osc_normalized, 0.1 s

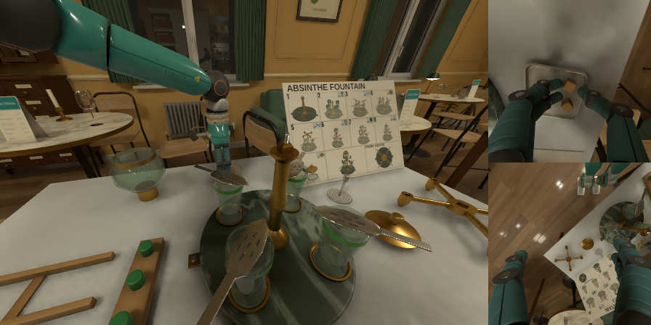R 350 -266 459, 0 0 -100, 0 100 0, 126, tips 0 -75 146, 12 74 147, -12 74 147. L 560 291 27, 0 0 -100, 73 69 0, 22, tips 0 21 145, 12 -19 147, -12 -18 147. Base. Head 25 30. Camera 189 38 300, 79 37 -50, 42 -91 0

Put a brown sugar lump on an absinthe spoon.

[0.000, 0.000, 0.000, 0.000, 0.000, 0.000, -1.00, 0.000, 0.000, 0.000, 0.000, 0.000, 0.000, 0.000, 0.000, 0.000, 0.000, 0.000, 0.000, 0.000, 0.000, 0.000, 0.77, 0.000, -0.013, 0.000, 0.000, 0.013, -0.001, 0.000, 0.010, -0.001, 0.000, 0.000, 0.000, 0.000, 0.000]
